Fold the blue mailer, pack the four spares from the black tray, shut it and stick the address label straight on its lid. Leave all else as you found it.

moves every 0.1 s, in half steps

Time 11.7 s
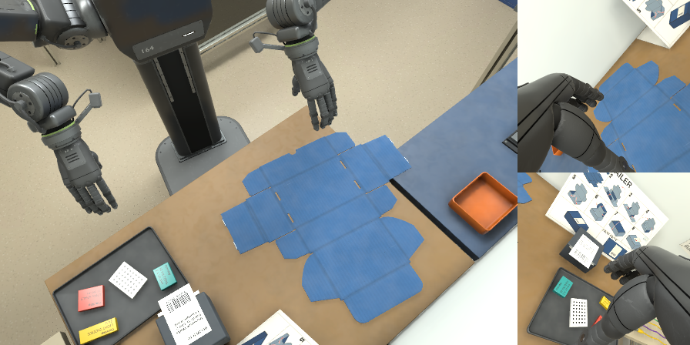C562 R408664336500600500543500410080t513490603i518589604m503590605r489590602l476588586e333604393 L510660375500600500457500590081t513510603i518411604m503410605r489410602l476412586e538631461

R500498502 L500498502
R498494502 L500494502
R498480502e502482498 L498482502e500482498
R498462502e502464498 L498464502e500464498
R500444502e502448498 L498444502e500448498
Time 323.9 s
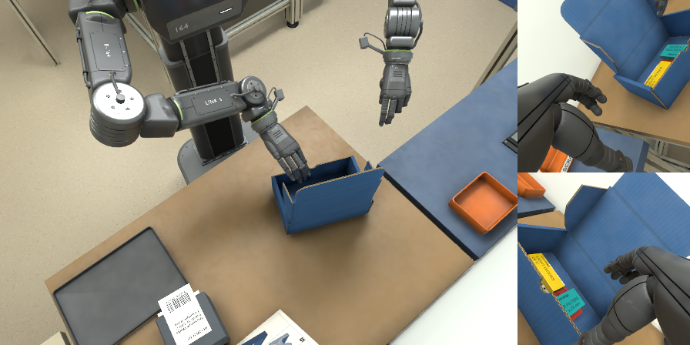C562 R503703366519595476559469425080t513489603i517589604m503589605r490590602l476588586e420638359 L560693396498599483510517598079t512507604i520412602m505419605r490459581l482468565e569637498

Lt500532483i497474487m498463485r498426518l491431519
Lt500517489i498484490r500443498l493436499
Lt501506494m499490493l496459481
Lt501502497r501491494l500487487
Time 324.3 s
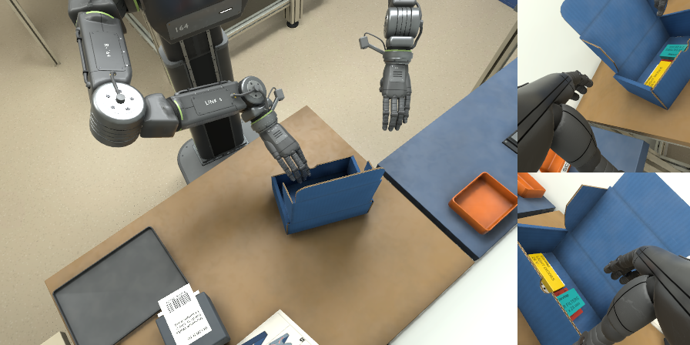C562 R503703366519595476559469425080t513489603i517589604m503589605r490590602l476588586e420638359 L560693396498599483510517598081t512530590i517390590m504390591r489392590l474398574e569637498

Ll500495494
Ll500497496
hold
hold
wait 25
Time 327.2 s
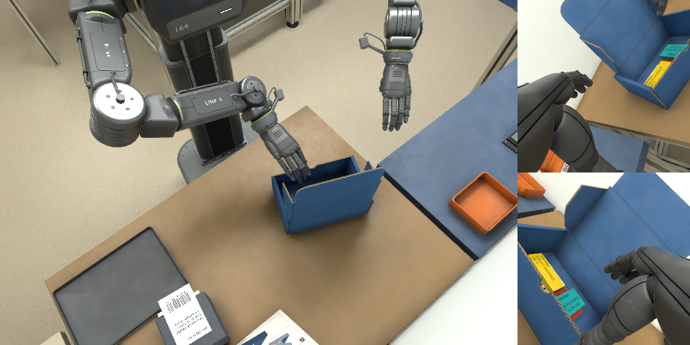C562 R503703366519595476559469425080t513489603i517589604m503589605r490590602l476588586e420638359 L560693396498599483510517598081t513531588i517390590m503389591r489389587l474395570e569637498

R498514506498510500500t500508501i500494501m500496500r500496500l501498501 L500496494498498498500
R500530510498522498500t500510501i500493501m500494500r500495500l501497502e547510516 L501492486496498496500
R503542514498528498500t500509501i500493501e587476530 L503488478494496496500
R502542512496528498500t500507500i500495500m500494500r500496500l500498501e606446540 L503486474494496496500
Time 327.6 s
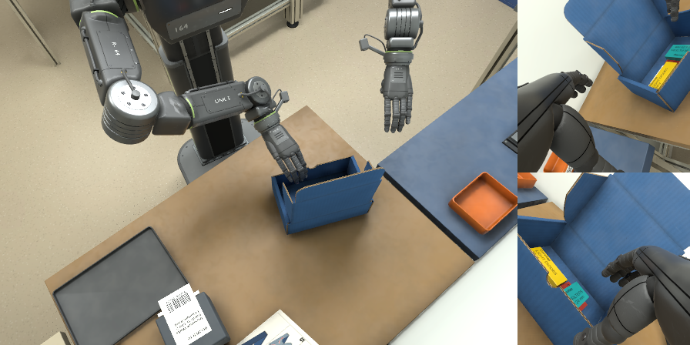C562 R504708367517595473550468420071t513499604i517581605m503584605r490585602l477585587e426639361 L561692393500598481509519598081t513531588i517390590m503389591r489389587l474395570e569638497

R502538508496524498500t500507500i500495500m500494500r500496500l500497502e598444542 L503484474492496494500
R498534504496520498500t500506500i500496500m500494500r500495500l500496502e576464539 L501484474492496494500
R496530502498514498500t500507500i500496500m500494500r500496500l500496502e553486530 L501482474492496494500
R496526502498508500500t500507500i500495500m500495500r500495500 L499482472494494494500
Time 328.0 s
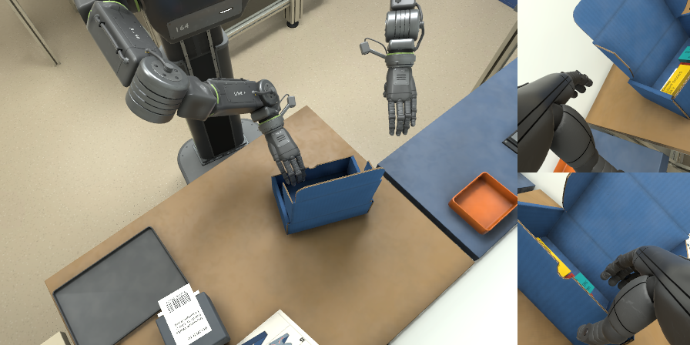C562 R504714368515594470541466415057t513506604i517576605m503577605r490580602l477580590e440632367 L562690389503597477507523597081t513531588i517390590m503389590r489389587l474395570e569639495

R498524500t500507500m500495500r500495500l500496502 L501482472494494494500
R498522500t500506500i500496500m500495500r500495500l500496502 L501482472494494494500
R498524500500502500500t500505500i500495500m500495500r500495500l500496501 L503482472492496494500
R498522502i500495500m500495500r500495500l500495501 L501484472492496496500
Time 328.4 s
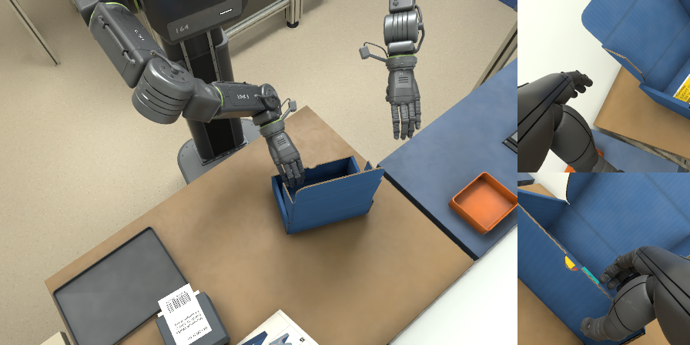C562 R504718367515594469540466415045t513513604i517570605m504571605r490574602l477574592e442634368 L563687384506596474505526596081t513531588i517390590m503389590r489389587l474395570e570640492

R496516502t500503500i500495500m500495500r500495500l500495500 L501484474492496496500
Rt500503500i500495500m500495500r500495500l500498499 L501482474494496496500
Ri500495500m500495500r500495500 L501482474494496494500
Rt500503500i500495500m500495500r500495500 L503482472494496494500
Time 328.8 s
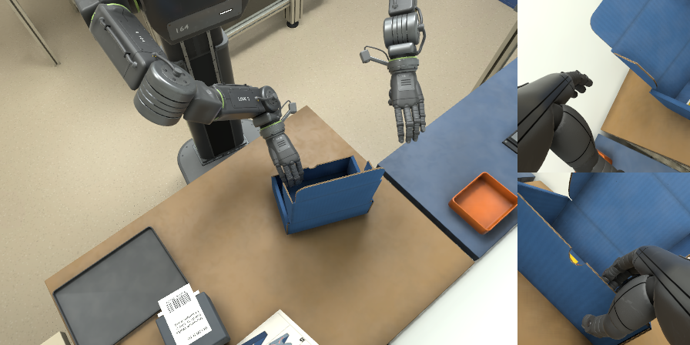C562 R504719367514594469539466415036t513516604i517564605m504565605r490568602l478570592e442636369 L564685379509595470504529595081t513531588i517390590m503389590r489389587l474395570e570641489

Rt500503500i500495500m500495500r500495500l499498499 L503484472492496494500
Rt500503500i500495500m500495500r500495500l499495500 L501484474492494494500
Rt500503500i500495500m500496500r500495500l500494500 L501484474492494494500
Rt500503500i500495500m500496500r500495500l500494500 L501482474494494494500
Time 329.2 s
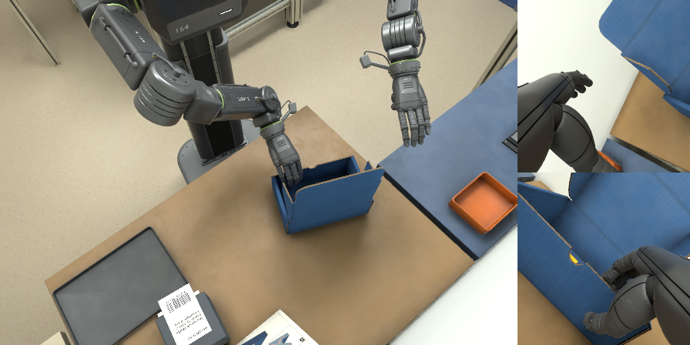C562 R504719367514594469540466415027t513519604i517558605m504559605r490562602l477565591e442636369 L564682374513593467502533594081t513531588i517390590m503389590r489389587l474395570e570643485

Rt500503500i500495500m500496500r500495500l500494500 L501482472494496494500
Rt500503500i500495500m500496500r500495500l500494500 L503482474494496494500
Rt500503500i500494500m500495500r500495500l500494500 L501484474492496494500
Rt500503500i500494500m500496500r500495500l500495500 L503484474492496494500
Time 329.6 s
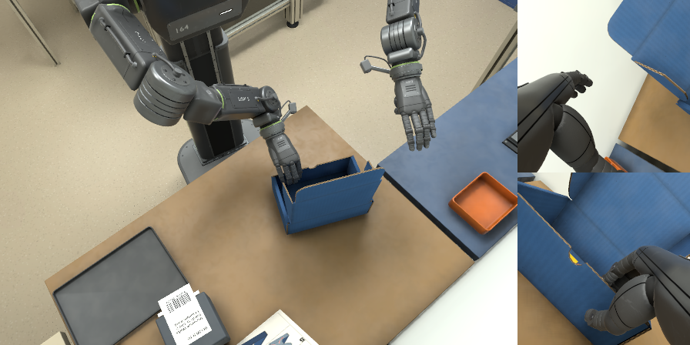C562 R504719367514594469540466415018t513523604i517552606m504554605r490556602l477558591e442636369 L565680370516592464501537593081t513531588i517390590m503389590r489389587l474395570e570644482

Rt500504500i500494500m500495500r500495500l500495500 L501484472492496496500
Ri500494500m500495500r500495500l500495500 L501482472494496496500
Rt500504500i500494500m500495500r500495500l500495500 L501482474494494494500
Rt500504500i500494499m500495500r500495500l500495500 L501482474494494494500
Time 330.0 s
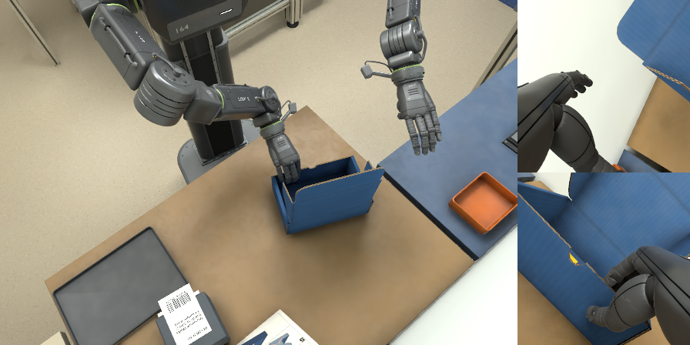C562 R504719367514594469539466415008t513526604i517546606m504548605r490550602l476552592e442636369 L566677365519590461499540592081t513531588i517390590m503389590r489389587l474395570e570645478

Rt500504500i500499499m500495500r500495500l500495500 L503482474492494494500
Rt500504500m500495500r500495500l500495500 L501484474e497504474
Rt499504500m500496500r500494500l501495500e494508498 L499488482494498496500e499496482
Rt500504498i500497499m500499499r500493500l501494500 Le500496488
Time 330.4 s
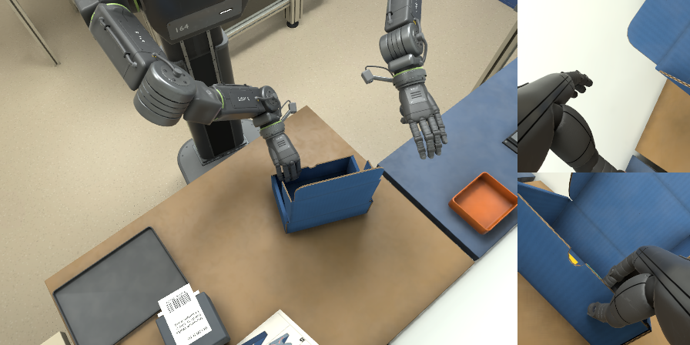C562 R504719368514594469539466415002t513530605i517546605m504543605r490544603l477546592e442636369 L567675361522588458498543590081t513531588i517390590m503389590r489389587l474395570e570646475

Rt501515494i500491497m500498498l500494500
Rt503525488i499485494m500495496l500496500
Rt503527486i499484492m500494496
Ri499484492m500494497r501495497
Rt503525487i500483492m501493497r501494497l501498499
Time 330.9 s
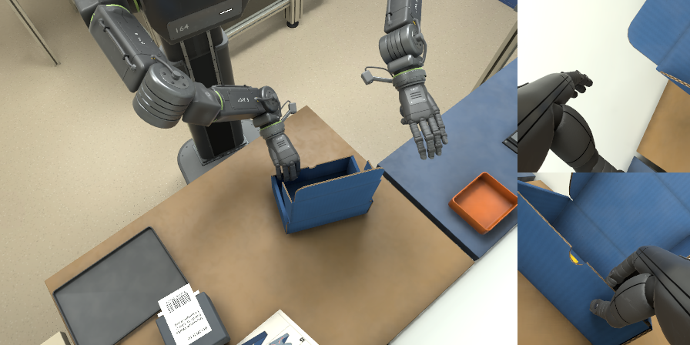C562 R504720367514594469540466415000t513534603i516544605m503543604r490541603l476542592e441637368 L567675361522588458498544590081t513531588i517390590m503389590r489389587l474395570e570646474

hold
L496496500
hold
hold
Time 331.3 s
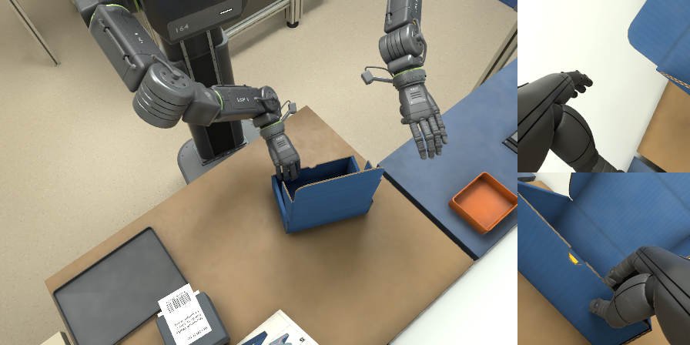C562 R504720367514594469540466415000t514533603i518544605m504542604r489539602l477541591e441637368 L567675361522588458498544590081t513531588i517390590m503389590r489389587l474395570e570646474

R494498498500496500500
R488498494500492500500
R477498487500484500500e469494481
R471498481500480500500e449504472
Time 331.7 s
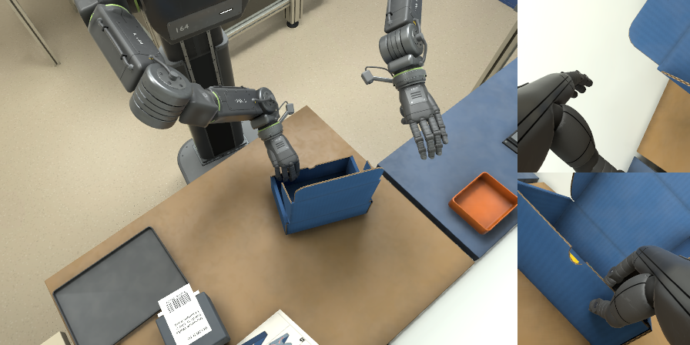C562 R503720367516594470543466416000t514533603i518544605m504542604r490539602l477540591e439636367 L567675361522588458498544590081t513531588i517390590m503389590r489389587l474395570e570646474

R465500477500474500500e430508465
R463500476500474500500e423514465
R467498477498474498500e431506471
R473498481498480498500t501525488e443506478
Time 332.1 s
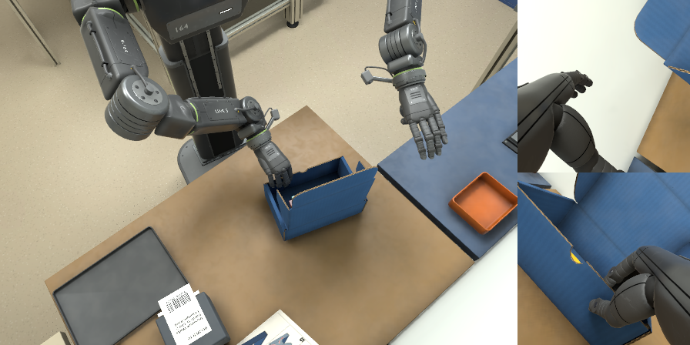C562 R498720363520594473555466423000t514533603i518544605m504542604r490538602l477540591e428637362 L567675361522588458498544590081t513531588i517390590m503389590r489389587l474395570e570645474

R482498489498486498500e463506487
hold
hold
hold
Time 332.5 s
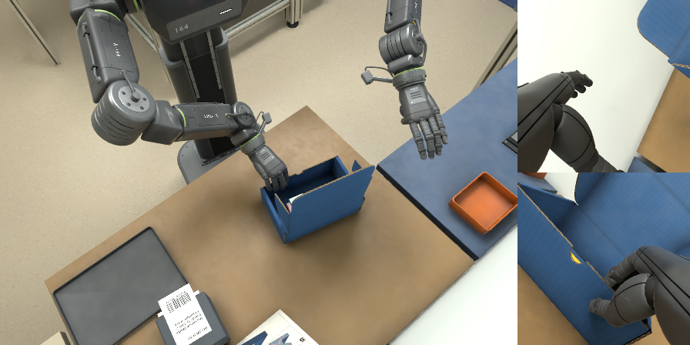C562 R496720361522594473559466427000t514533604i518544605m504542604r490538602l477540591e423638360 L567675361522588458498544590081t513531588i517390590m503389590r489389587l474395570e570645474

R498498500500500500500
hold
Ri498482491
hold
L480498489
Rt500524488 L448496464500504500500
